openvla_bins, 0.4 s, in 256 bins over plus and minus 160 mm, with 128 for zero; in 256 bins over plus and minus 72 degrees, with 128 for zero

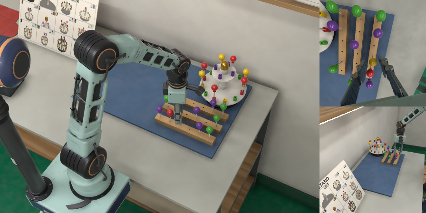R 70 30 1646, 5 62 78, -10 78 -61, 39. Base. Camera 1421, -6 -62 -78

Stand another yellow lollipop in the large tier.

128 128 128 128 128 128 38 128 128 128
